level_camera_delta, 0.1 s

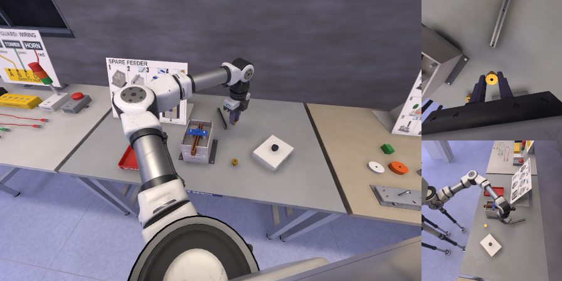R 106 469 534, 0 100 0, 71 0 70, 25. Base. Camera 582, 0 75 66, 100 0 0

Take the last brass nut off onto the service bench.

R527539518500517500494 B500500500
